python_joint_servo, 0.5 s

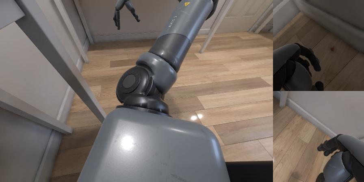R joints 61 138 -79 68 -43 86 112, 253 -681 574, -26 -12 -96, 93 24 -28, 96, tips 17 -13 122, 29 106 123, 6 107 125, -18 107 121. L joints 16 18 88 78 -13 -78 15, 170 720 108, 16 -32 -94, 12 -93 34, 11, tips 17 -27 108, 26 -65 109, 6 -44 75, -13 -41 67. Torso joints 25. Base. Head -77 53. Camera 66 -73 772, 13 -59 -80, -98 -22 0
right.servo_j([1.073, 2.413, -1.379, 1.186, -0.745, 1.503, 1.954])
right.gripper.move(0.096)
right.move_thumb(0.017, -0.013, 0.122)
right.move_index(0.029, 0.106, 0.123)
right.move_middle(0.006, 0.107, 0.125)
right.move_ring(-0.018, 0.107, 0.121)
left.servo_j([0.284, 0.309, 1.535, 1.360, -0.232, -1.366, 0.269])
left.gripper.move(0.011)
left.move_thumb(0.017, -0.027, 0.108)
left.move_index(0.026, -0.065, 0.109)
left.move_middle(0.006, -0.044, 0.075)
left.move_ring(-0.013, -0.041, 0.067)
torso.move(0.025)
base.move(0.000, 0.000, 0.000)
head.move(-1.349, 0.920)

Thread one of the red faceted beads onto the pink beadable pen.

right.servo_j([1.073, 2.413, -1.378, 1.187, -0.746, 1.503, 1.954])
right.move_index(0.029, 0.106, 0.124)
left.servo_j([0.282, 0.359, 1.530, 1.201, -0.206, -1.166, 0.335])
left.move_thumb(0.017, -0.027, 0.109)
left.move_index(0.025, -0.065, 0.109)
left.move_ring(-0.013, -0.041, 0.066)
